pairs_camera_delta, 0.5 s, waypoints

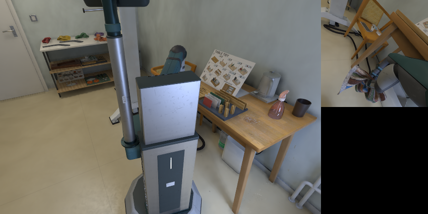R 129 110 1414, 1 83 55, 40 -51 76, 4, tips 17 26 124, 21 46 124, 5 46 125. Base. Camera 1475, -2 -83 -56

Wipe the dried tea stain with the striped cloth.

position x=+0 y=+0 z=+0 rotation rx=+0.3 ry=+0.2 rz=-0.3 grip=-4 thumb thumb_x=+1 thumb_y=+27 thumb_z=-9 index index_x=-3 index_y=-16 index_z=-8 middle middle_x=+0 middle_y=-8 middle_z=-4 | base forward=-6 left=+0 turn_left=-0.1
